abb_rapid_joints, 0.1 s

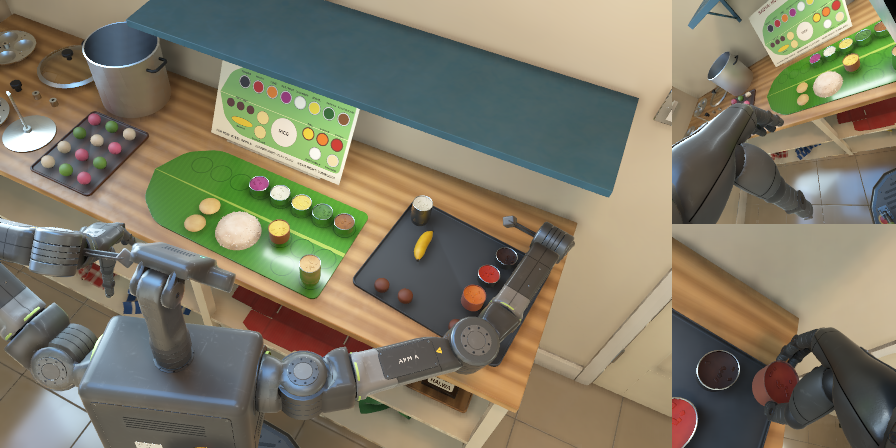R joints 94 72 -73 41 81 -59 -2, 523 -744 87, 1 -1 -100, 87 -49 1, 49, tips 15 14 124, 25 77 125, 7 78 125, -10 43 56, -22 42 51. L joints 153 49 -65 136 126 -107 94, 225 156 324, 0 0 -100, -100 0 0, 96, tips 15 12 123, 21 -106 124, 4 -106 125, -13 -107 122, -28 -104 102. Torso joints 184. Base. Camera -357 -304 1307, 60 5 -80, 11 -99 3
T_ROB_R: MoveAbsJ [93.8,72.0,-72.5,41.4,80.8,-59.1,-2.1], vmax, fine, tool0;
T_ROB_R: g_MoveTo 48.6;
T_ROB_R: Set_thumb [14.8,13.9,124.4];
T_ROB_R: Set_index [24.5,77.2,125.3];
T_ROB_R: Set_middle [6.7,77.8,125.1];
T_ROB_R: Set_ring [-9.9,42.6,55.8];
T_ROB_R: Set_little [-21.8,41.8,50.9];
T_ROB_L: MoveAbsJ [153.3,49.5,-65.1,135.6,126.3,-106.7,94.3], vmax, fine, tool0;
T_ROB_L: g_MoveTo 96.0;
T_ROB_L: Set_thumb [15.1,12.0,123.1];
T_ROB_L: Set_index [21.1,-105.7,124.2];
T_ROB_L: Set_middle [4.0,-106.2,125.3];
T_ROB_L: Set_ring [-12.5,-106.9,121.5];
T_ROB_L: Set_little [-28.1,-104.4,102.2];
Set_torso [184.4];
Set_base [0.0,0.0,0.0];

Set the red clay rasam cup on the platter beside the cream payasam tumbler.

T_ROB_R: MoveAbsJ [93.2,75.3,-72.9,50.4,80.7,-60.1,1.2], vmax, fine, tool0;
T_ROB_R: g_MoveTo 33.7;
T_ROB_R: Set_thumb [16.1,28.7,122.5];
T_ROB_R: Set_index [23.6,69.3,124.3];
T_ROB_R: Set_middle [6.5,69.4,123.2];
T_ROB_R: Set_ring [-10.0,42.8,55.6];
T_ROB_R: Set_little [-21.4,41.8,50.9];
T_ROB_L: MoveAbsJ [153.2,49.6,-65.1,135.8,126.2,-106.6,94.3], vmax, fine, tool0;
